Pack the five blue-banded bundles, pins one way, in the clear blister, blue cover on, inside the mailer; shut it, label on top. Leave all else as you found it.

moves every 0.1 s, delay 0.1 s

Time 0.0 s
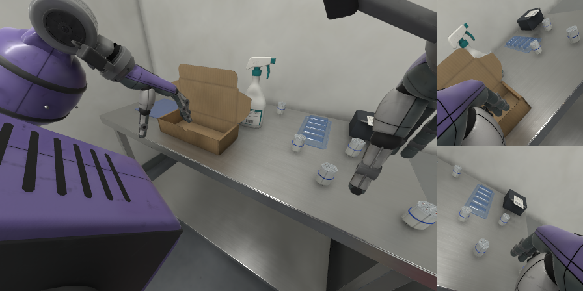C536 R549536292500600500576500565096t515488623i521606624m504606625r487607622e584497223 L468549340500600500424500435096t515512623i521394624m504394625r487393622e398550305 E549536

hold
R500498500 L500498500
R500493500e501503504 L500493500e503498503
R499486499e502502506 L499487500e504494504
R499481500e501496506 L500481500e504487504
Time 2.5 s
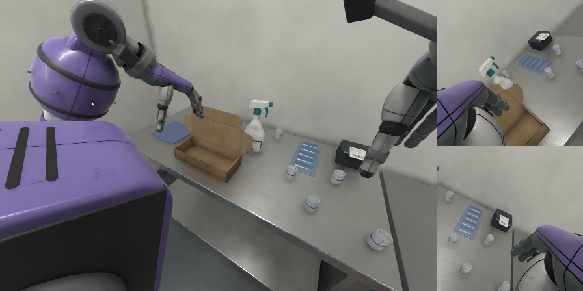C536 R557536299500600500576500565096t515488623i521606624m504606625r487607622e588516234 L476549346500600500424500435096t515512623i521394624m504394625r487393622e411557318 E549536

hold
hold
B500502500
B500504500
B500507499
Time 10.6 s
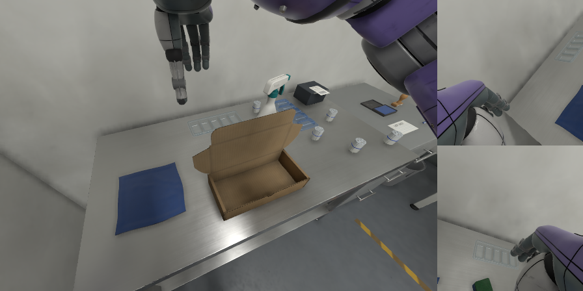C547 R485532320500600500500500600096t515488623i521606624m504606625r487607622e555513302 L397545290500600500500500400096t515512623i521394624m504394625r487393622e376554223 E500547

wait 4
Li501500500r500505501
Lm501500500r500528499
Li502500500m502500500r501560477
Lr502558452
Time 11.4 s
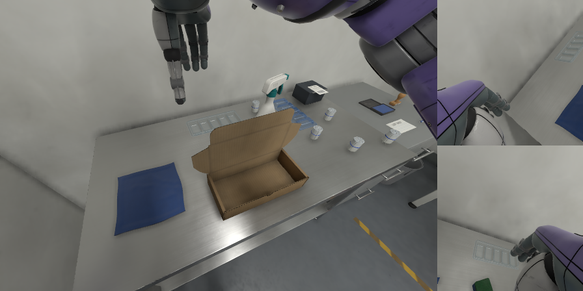C547 R485532320500600500500500600096t515488623i521606624m504606625r487607622e555513302 L396545290500600500500500400096t515512623i522394624m505394625r487413622e376554222 E500547

Lr505533448
Lr502507468
Lr500501491
Lr500500497
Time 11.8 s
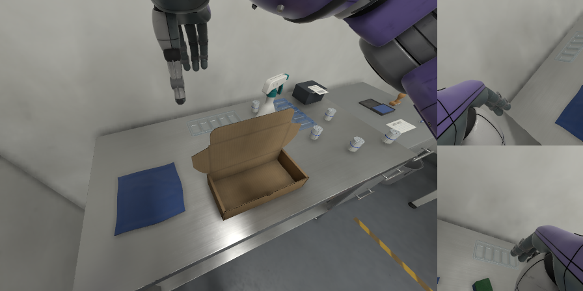C547 R485532320500600500500500600096t515488623i521606624m504606625r487607622e555513302 L396545290500600500500500400096t515512623i523394624m506394625r490460568e376554222 E500547

B500499500
B501497501
B502493502
B504488503
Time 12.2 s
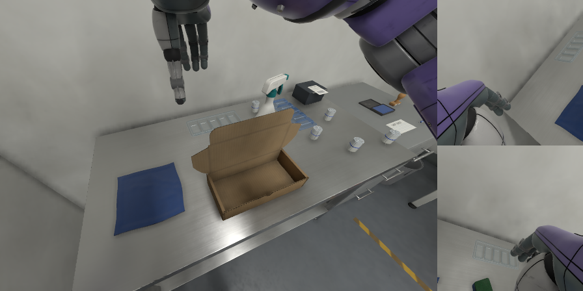C547 R485532320500600500500500600096t515488623i521606624m504606625r487607622e555513302 L396545290500600500500500400096t515512623i523394624m506394625r490460566e376554223 E500547

B505484504
B507480505
B508477506
B509473507
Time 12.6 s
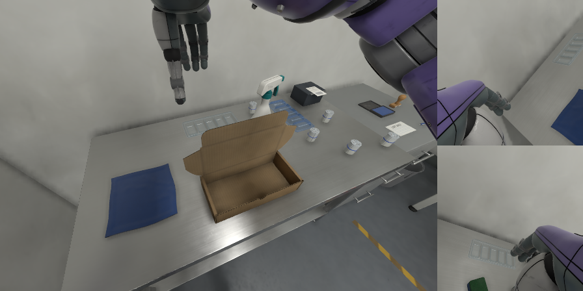C547 R485532320500600500500500600096t515488623i521606624m504606625r487607622e555513302 L396545290500600500500500400096t515512623i523394624m506394625r490460566e376554223 E500547

B510470507
B511467508
B512466509
B512463509
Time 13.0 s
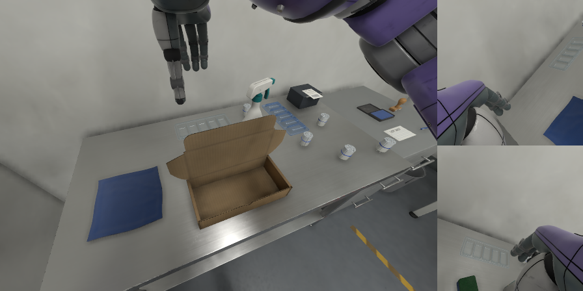C547 R485532320500600500500500600096t515488623i521606624m504606625r487607622e555513302 L396545290500600500500500400096t515512623i523394624m506394625r490460566e376554223 E500547

B513462509
B513462509
B513461510
B513461510
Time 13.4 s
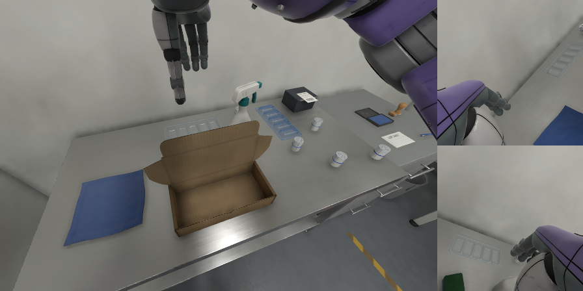C547 R485532320500600500500500600096t515488623i521606624m504606625r487607622e555513302 L396545290500600500500500400096t515512623i523394624m506394625r490460566e376554222 E500547

B513462510
B513463510
B512464509
B511467508
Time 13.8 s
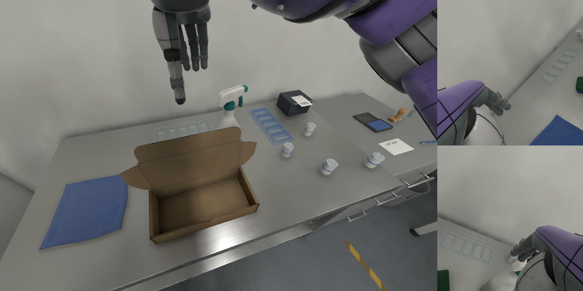C547 R485532320500600500500500600096t515488623i521606624m504606625r487607622e555513302 L396545290500600500500500400096t515512623i523394624m506394625r490460566e376554222 E500547

B510469508
B509472507
B509475506
B507479505
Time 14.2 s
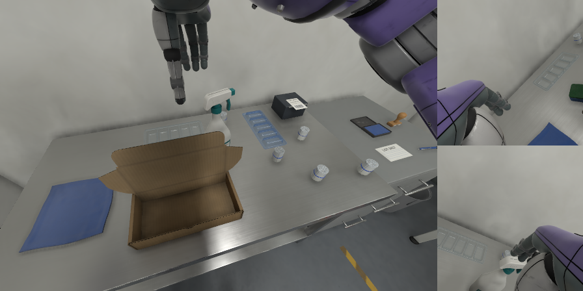C547 R485532320499600500500500600096t515488623i521606624m504606625r487607622e555513302 L396545290500600500500500400096t515512623i523394624m506394625r490460566e376554222 E500547

B506482505
B504486504
B503491502
B502495501
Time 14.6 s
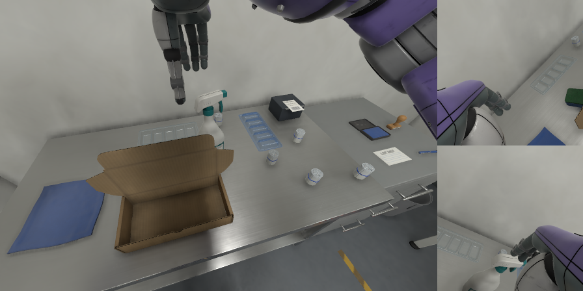C547 R485532320499600500500500600096t515488623i521606624m504606625r487607622e554513302 L396545290500600500500500400096t515512623i523394624m506394625r490460566e376554222 E500547

hold
hold
hold
hold
